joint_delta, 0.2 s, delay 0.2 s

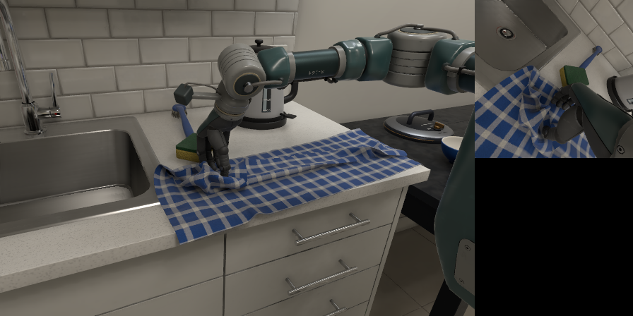R joints 92 5 -95 86 -111 79 -104, 532 160 26, -21 -4 -98, 97 14 -22, 50, tips 15 14 124, 21 79 125, 4 80 125, -13 80 121, -28 82 109. Torso joints 661. Camera -32 380 354, 81 -39 -44, -41 -91 3

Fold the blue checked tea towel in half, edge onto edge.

R500504499514498503510487t500506500i500492500m500492500r500492500l500492500
